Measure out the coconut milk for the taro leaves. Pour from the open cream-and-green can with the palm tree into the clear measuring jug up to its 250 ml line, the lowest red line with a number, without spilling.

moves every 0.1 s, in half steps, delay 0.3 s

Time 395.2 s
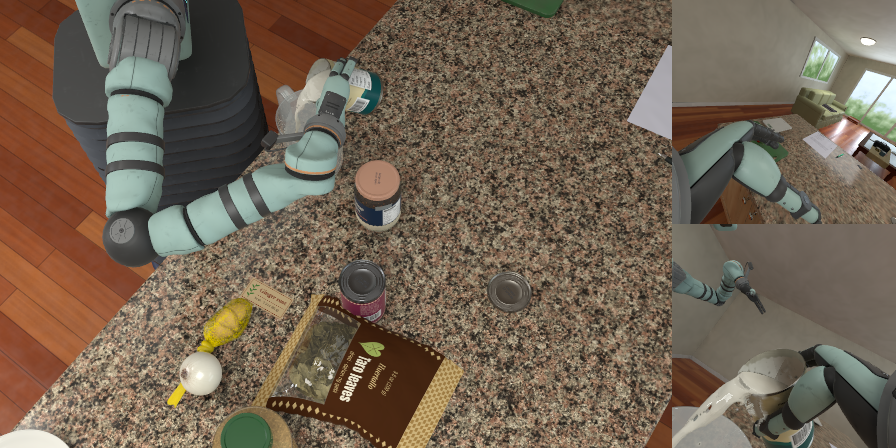C562 R490748449507566575539429559065t512499605i517577605m503577605e412749380 L484699545544546423416490447081t513510603i518411604m503411605e440707634

R496498501501500492500
R496500501501500492500
R498498502502500490500
R498498500502500490500
R496496499502500490500
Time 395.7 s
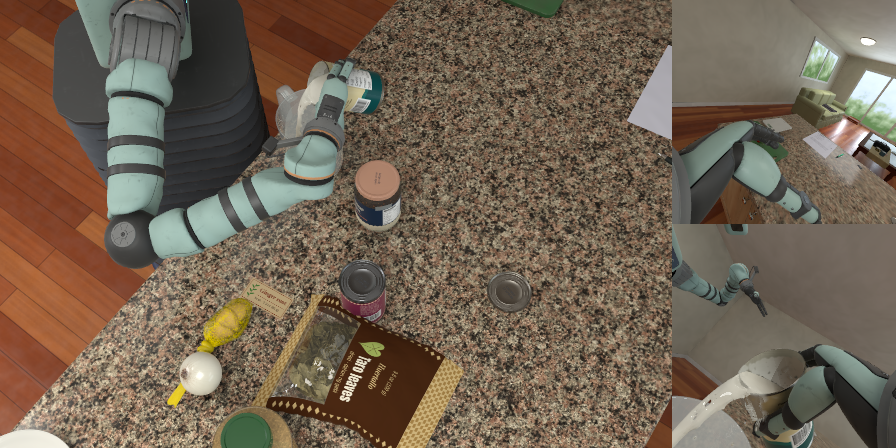C562 R490750449512564576533425558065t512499605i517577605m503577605e411752381 L484699545544546423416490447081t513510603i518411604m503411605e440707634

R496494501502500490500
R498494502501500492500
R498494502502500490500
R496494501502500490500
R496496501502500490500
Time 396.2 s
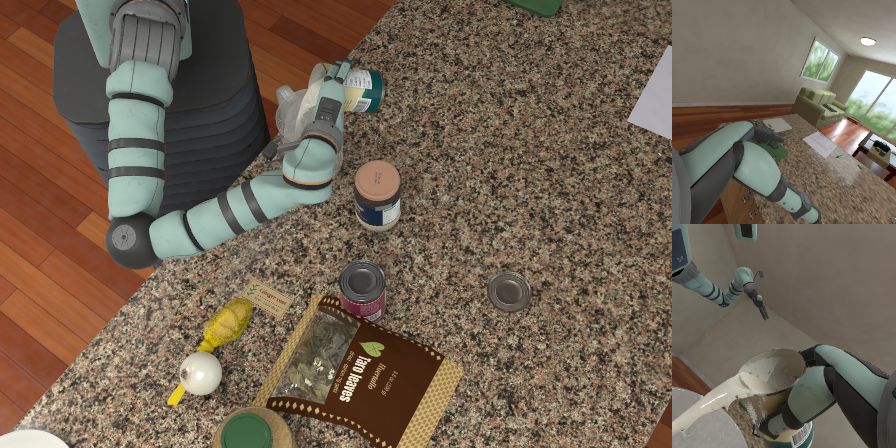C562 R490749448518561577526422556065t512499605i517577605m503577605e411756382 L484699545544546423416490447081t513510603i518411604m503411605e440707634

R496496501501500492500
R496494501501500492500
R496494501501500492500
R496496501501500494500
hold
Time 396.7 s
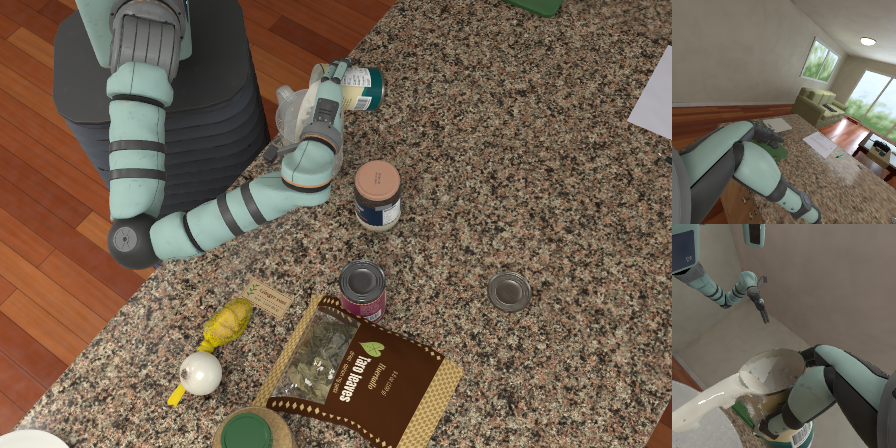C562 R490749449523559578520419555065t512499605i517577605m503577605e410759384 L484699545544546423416490447081t513510603i518411604m503411605e440707634

R498496502500500498500
hold
hold
hold
hold
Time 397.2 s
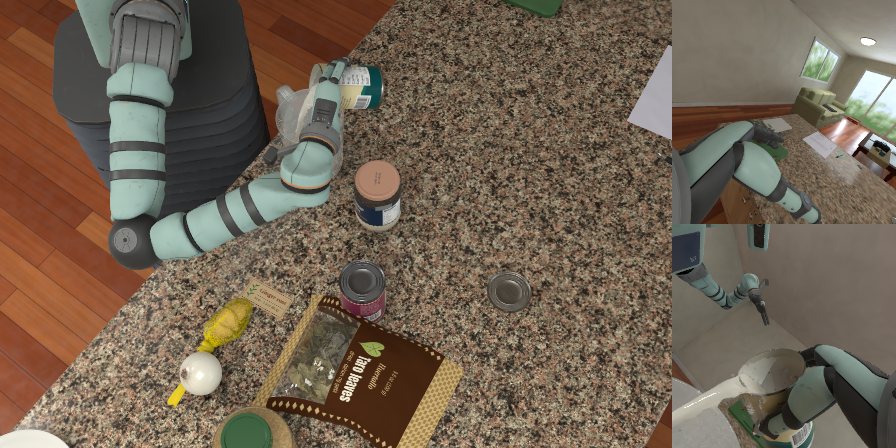C562 R490749449525558578518418555065t512499605i517577605m503577605e410760384 L484700545544546423416490447081t513510603i518411604m503411605e440707634

hold
hold
R498496500499500508500
R500498500497500518500
R500498502494500523500
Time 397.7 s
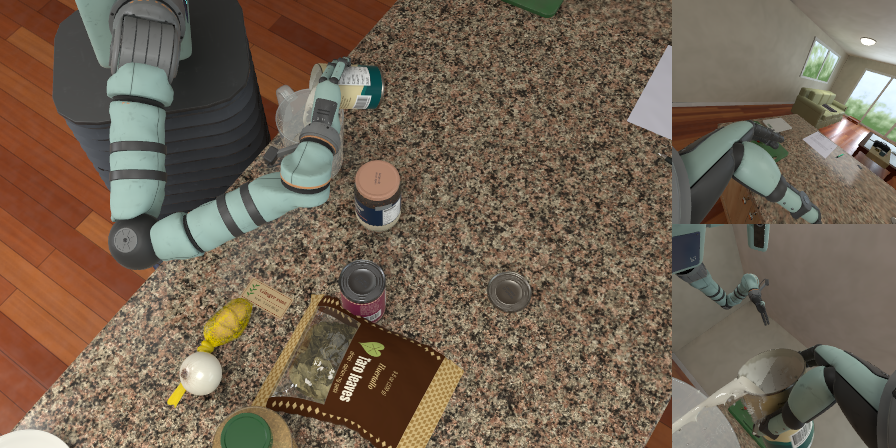C562 R490749449524558578518418555065t512499605i517577605m503577605e410760384 L484700545544546423416490447081t513510603i518411604m503411605e440707634

R498496502494500525500
R498492502496500524500
R498492502497500518500
R498492502
R498494502
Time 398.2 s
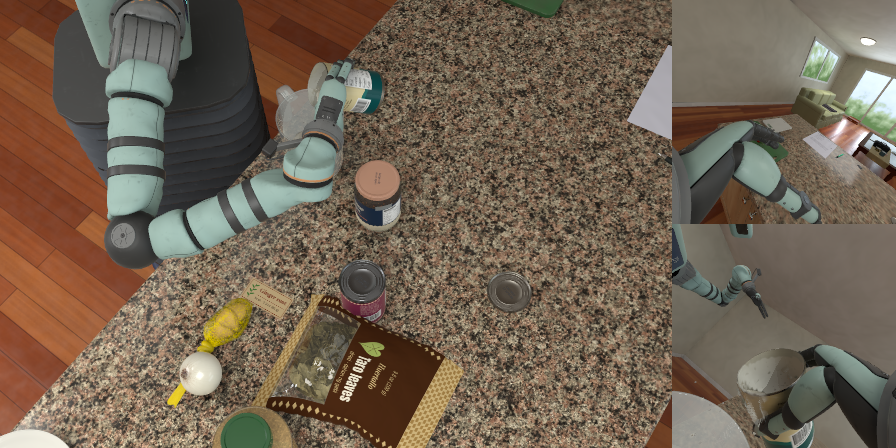C562 R490749448511564576534426558065t512499605i517577605m503577605e411751381 L484700545544546423416490447081t513510603i518411604m503411605e440707634

R498496502500500500500
hold
hold
hold
hold
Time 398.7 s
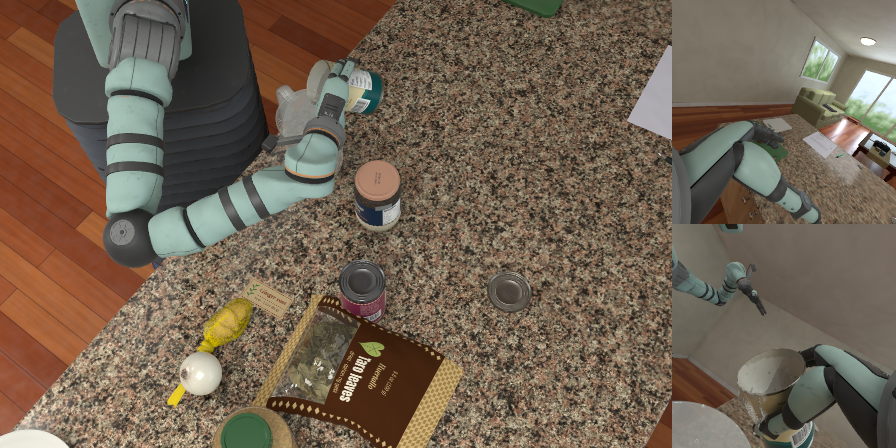C562 R490749449509565575537428558065t512499605i517577605m503577605e412749380 L484699545544546423416490447081t513510603i518411604m503411605e440707634

hold
hold
hold
hold
hold
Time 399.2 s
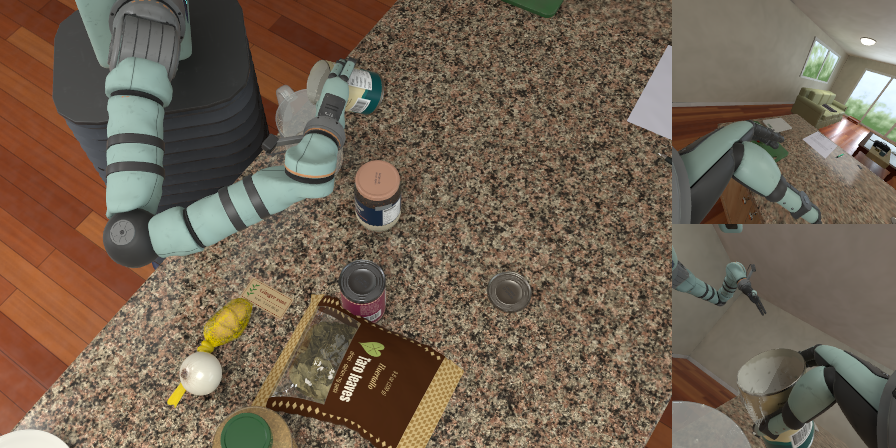C562 R490749449509565575537428558065t512499605i517577605m503577605e412749380 L484699545544546423416490447081t513510603i518411604m503411605e440707634

hold
hold
hold
hold
hold
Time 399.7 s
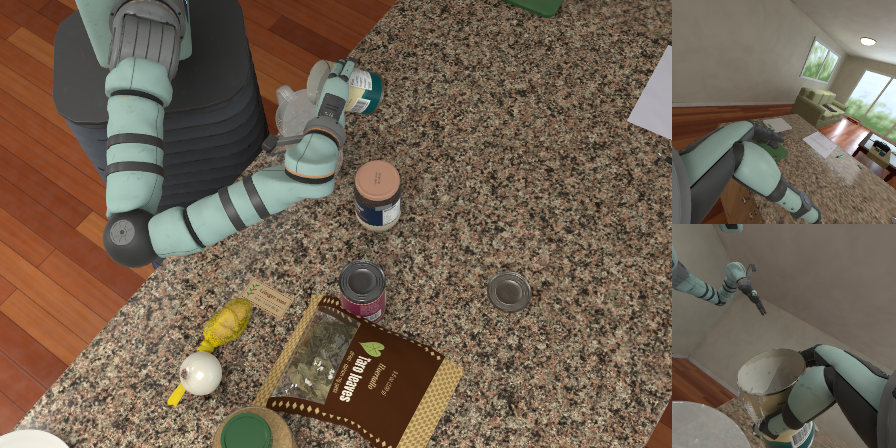C562 R490749449509565575537428558065t512499605i517577605m503577605e412749380 L484699545544546423416490447081t513510603i518411604m503411605e440707634

hold
hold
hold
hold
hold
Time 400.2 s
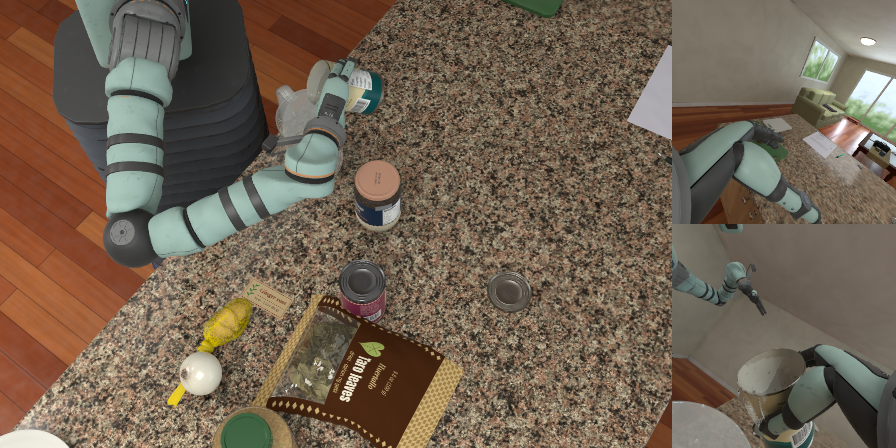C562 R490749449509565575537428558065t512499605i517577605m503577605e412749380 L484699545544546423416490447081t513510603i518411604m503411605e440707634

hold
hold
hold
hold
hold
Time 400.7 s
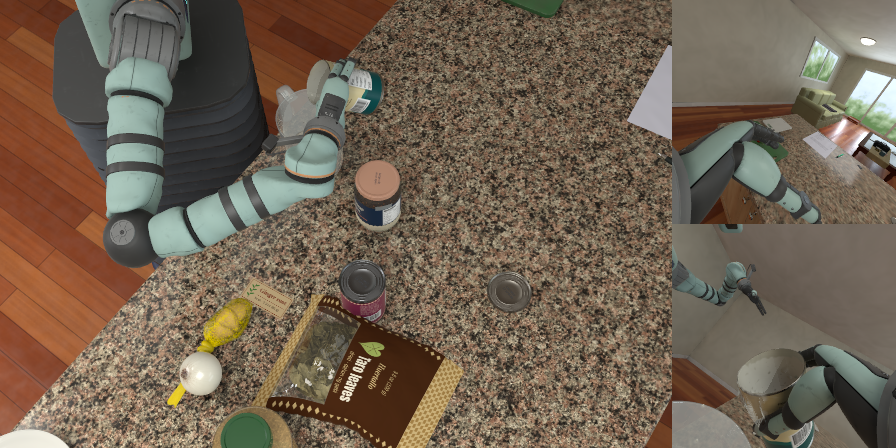C562 R490749449509565575537428558065t512499605i517577605m503577605e412749380 L484699545544546423416490447081t513510603i518411604m503411605e440707634

hold
hold
hold
hold
hold
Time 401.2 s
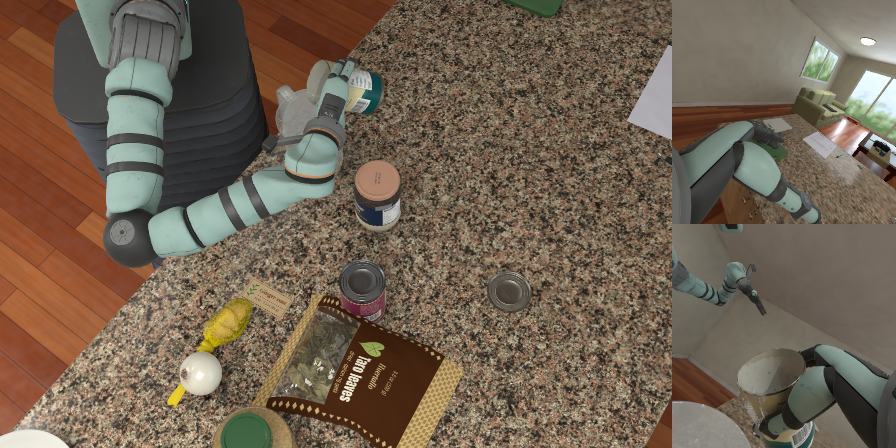C562 R490749449509565575537428558065t512499605i517577605m503577605e412749380 L484699545544546423416490447081t513510603i518411604m503411605e440707634

hold
hold
hold
hold
hold
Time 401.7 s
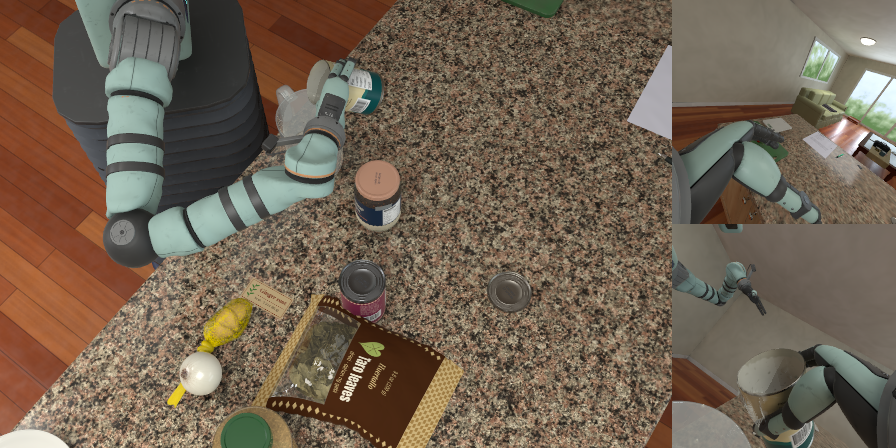C562 R490749449509565575537428558065t512499605i517577605m503577605e412749380 L484699545544546423416490447081t513510603i518411604m503411605e440707634

hold
hold
hold
hold
hold
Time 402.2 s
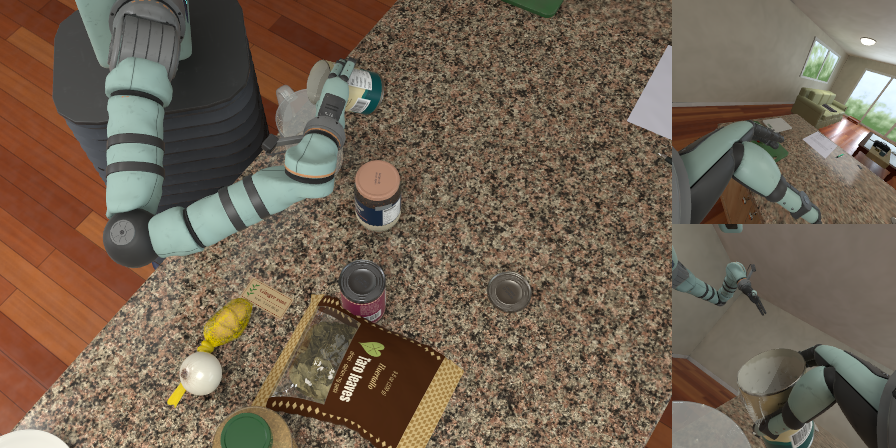C562 R490749449509565575537428558065t512499605i517577605m503577605e412749380 L484699545544546423416490447081t513510603i518411604m503411605e440707634

hold
hold
hold
hold
hold
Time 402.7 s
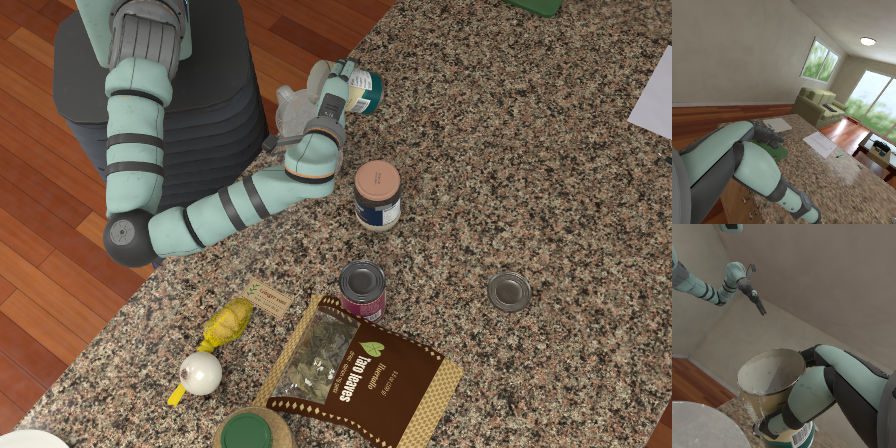C562 R490749449509565575537428558065t512499605i517577605m503577605e412749380 L484699545544546423416490447081t513510603i518411604m503411605e440707634

hold
hold
hold
hold
hold
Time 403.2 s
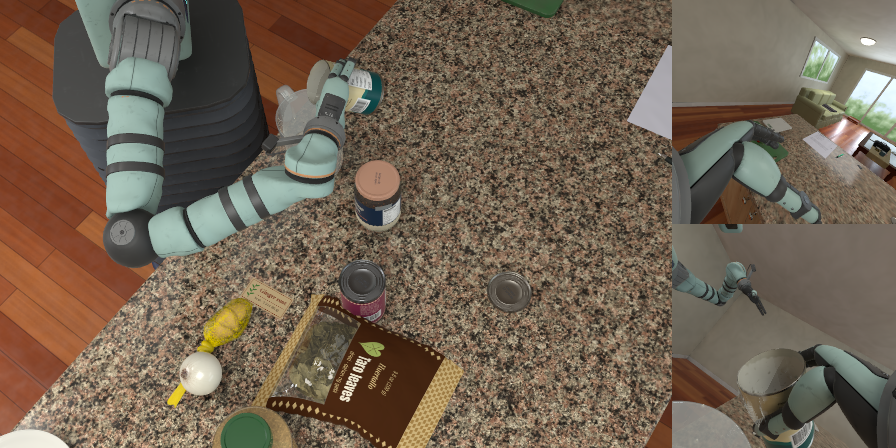C562 R490749449509565575537428558065t512499605i517577605m503577605e412749380 L484699545544546423416490447081t513510603i518411604m503411605e440707634

hold
hold
hold
hold
hold
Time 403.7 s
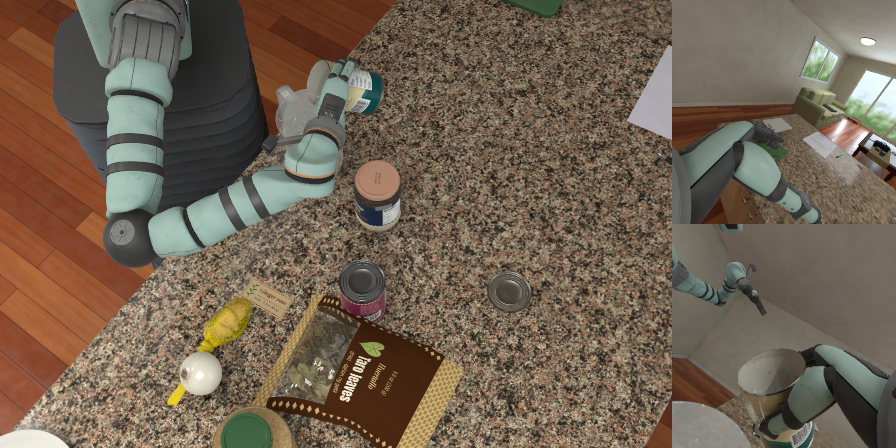C562 R490749449509565575537428558065t512499605i517577605m503577605e412749380 L484699545544546423416490447081t513510603i518411604m503411605e440707634

hold
hold
hold
hold
hold
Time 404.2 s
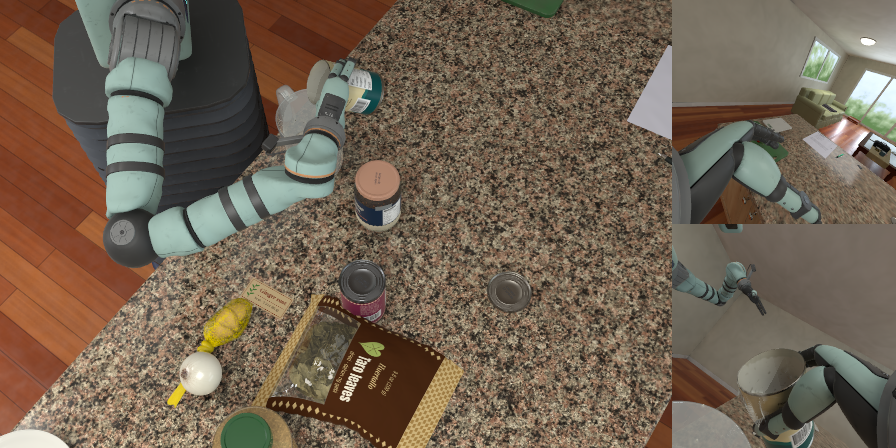C562 R490749449509565575537428558065t512499605i517577605m503577605e412749380 L484699545544546423416490447081t513510603i518411604m503411605e440707634

hold
hold
hold
hold
hold
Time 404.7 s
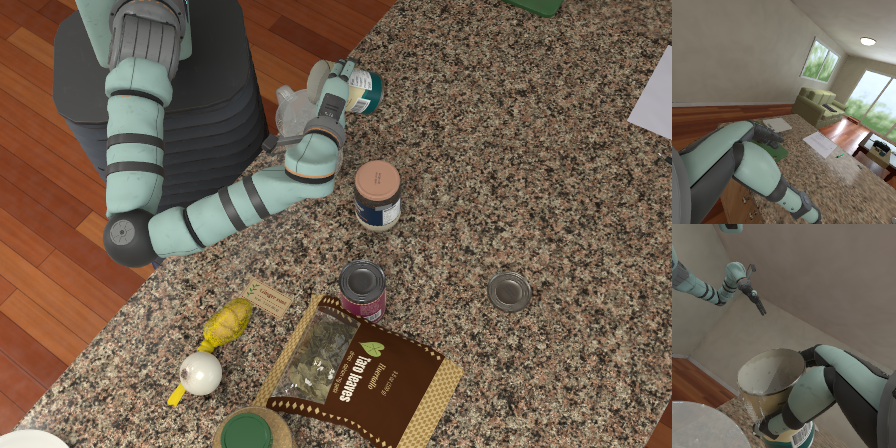C562 R490749449509565575537428558065t512499605i517577605m503577605e412749380 L484699545544546423416490447081t513510603i518411604m503411605e440707634

hold
hold
hold
hold
hold
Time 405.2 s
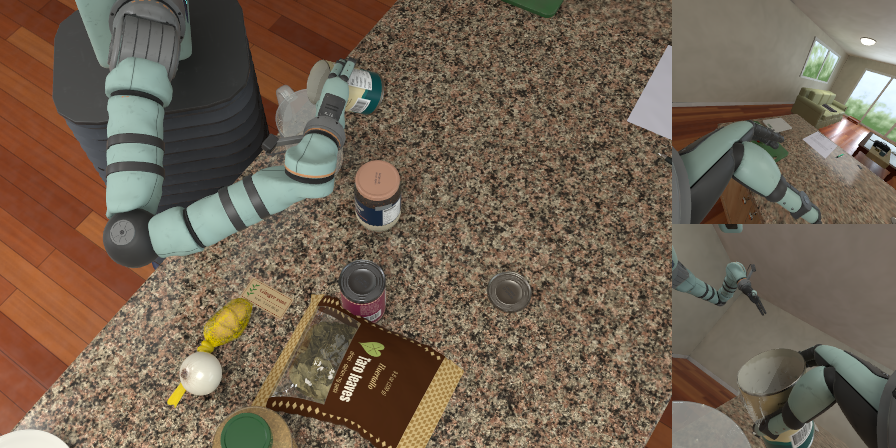C562 R490749449509565575537428558065t512499605i517577605m503577605e412749380 L484699545544546423416490447081t513510603i518411604m503411605e440707634

hold
hold
hold
hold
hold
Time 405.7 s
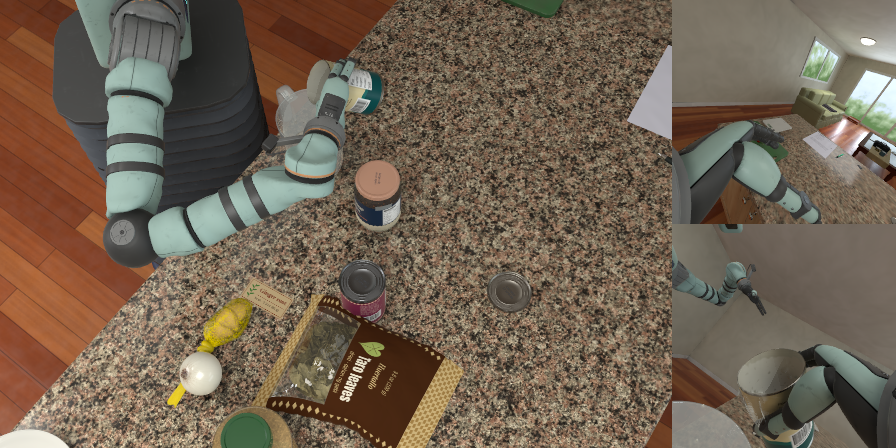C562 R490749449509565575537428558065t512499605i517577605m503577605e412749380 L484699545544546423416490447081t513510603i518411604m503411605e440707634

hold
hold
hold
hold
hold
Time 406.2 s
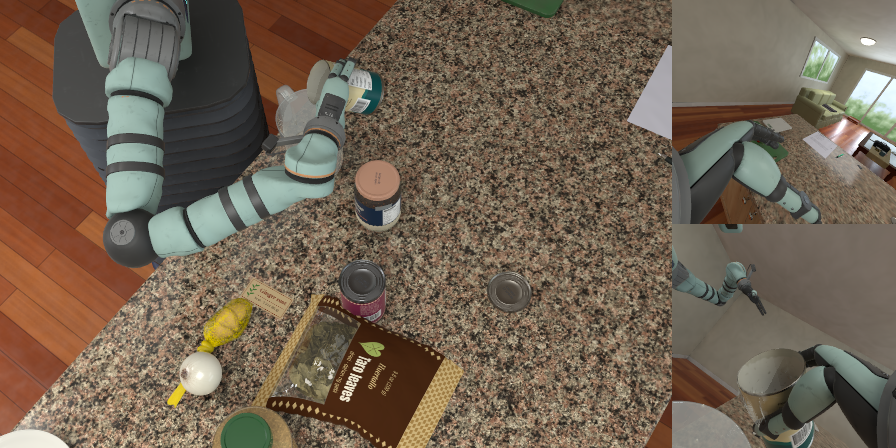C562 R490749449509565575537428558065t512499605i517577605m503577605e412749380 L484699545544546423416490447081t513510603i518411604m503411605e440707634

hold
hold
hold
hold
hold
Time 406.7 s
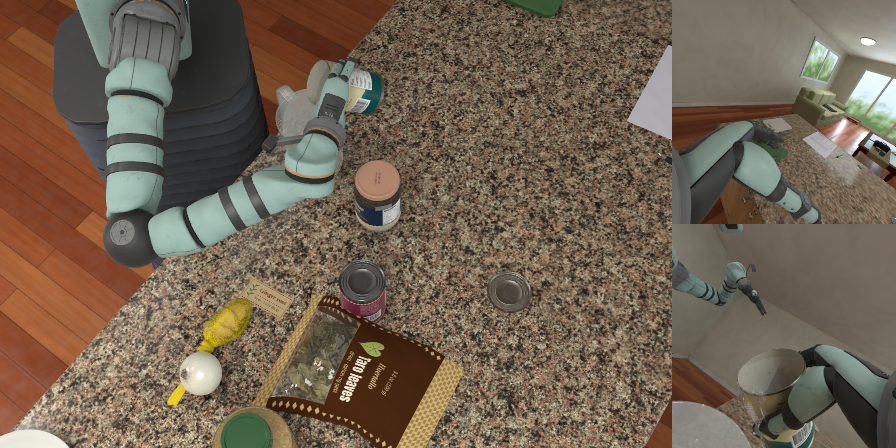C562 R490749449509565575537428558065t512499605i517577605m503577605e412749380 L484699545544546423416490447081t513510603i518411604m503411605e440707634

hold
hold
hold
hold
hold
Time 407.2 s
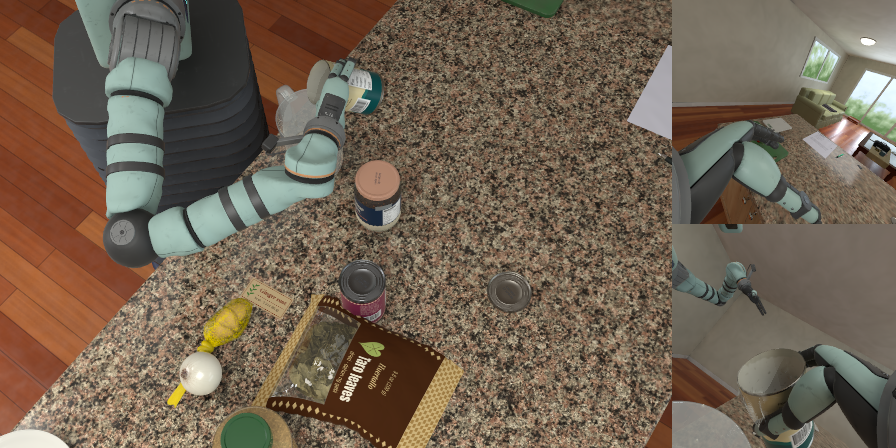C562 R490749449509565575537428558065t512499605i517577605m503577605e412749380 L484699545544546423416490447081t513510603i518411604m503411605e440707634

hold
hold
hold
hold
hold
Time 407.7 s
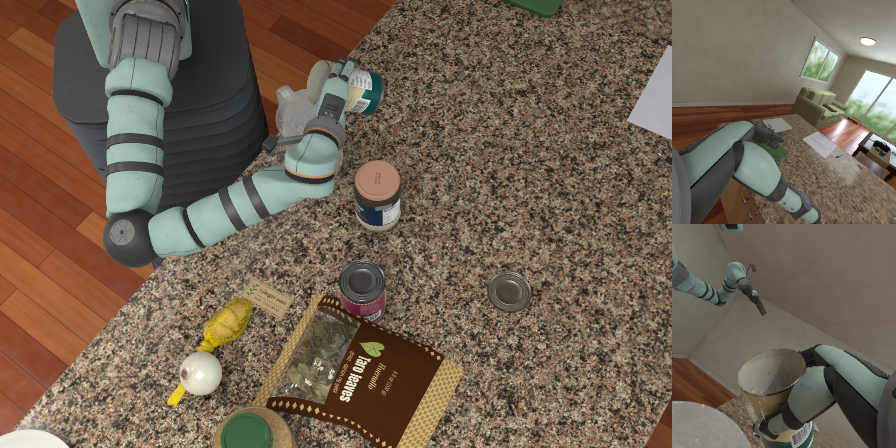C562 R490749449509565575537428558065t512499605i517577605m503577605e412749380 L484699545544546423416490447081t513510603i518411604m503411605e440707634

hold
hold
hold
hold
hold
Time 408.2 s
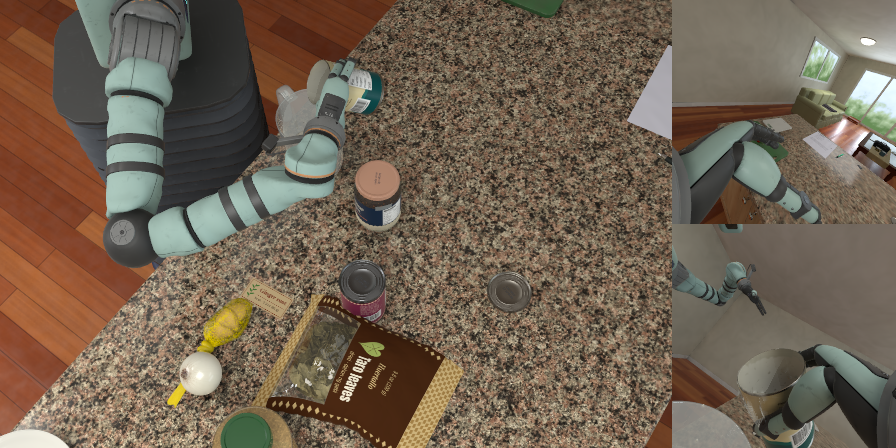C562 R490749449509565575537428558065t512499605i517577605m503577605e412749380 L484699545544546423416490447081t513510603i518411604m503411605e440707634

hold
hold
hold
hold
hold
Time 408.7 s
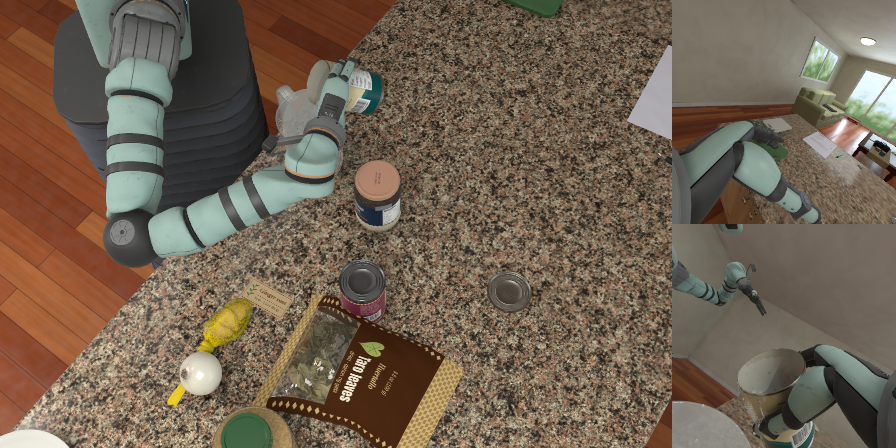C562 R490749449509565575537428558065t512499605i517577605m503577605e412749380 L484699545544546423416490447081t513510603i518411604m503411605e440707634

hold
hold
hold
hold
hold
